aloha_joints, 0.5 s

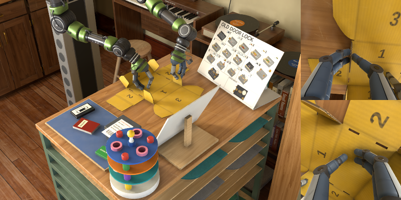R joints -20 2 80 8 -29 161, 555 -48 22, 25 2 -97, -83 -52 -22, 15, tips 0 -17 145, 12 16 146, -12 15 145. L joints -5 34 43 41 -76 85, 645 106 51, 0 0 -100, 2 -100 0, 0, tips 0 8 146, 12 -8 147, -12 -8 147. Torso joints 788. Base. Camera 1784 -1126 1160, -59 54 -60, 69 72 -4
[-0.079, 0.592, 0.744, 0.716, -1.329, 1.488, 0.00, 0.000, 0.008, 0.146, 0.012, -0.008, 0.147, -0.012, -0.008, 0.147, -0.355, 0.033, 1.400, 0.144, -0.509, 2.815, 0.12, 0.000, -0.017, 0.145, 0.012, 0.016, 0.146, -0.012, 0.015, 0.145, 0.788, 0.000, 0.000, 0.000]

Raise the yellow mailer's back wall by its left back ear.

[-0.083, 0.478, 0.943, 0.708, -1.319, 1.488, 0.00, 0.000, -0.004, 0.140, 0.012, 0.003, 0.143, -0.012, 0.000, 0.144, -0.360, 0.033, 1.366, 0.134, -0.482, 2.821, 0.24, 0.000, -0.017, 0.145, 0.012, 0.016, 0.146, -0.012, 0.044, 0.152, 0.787, 0.000, 0.000, -0.001]
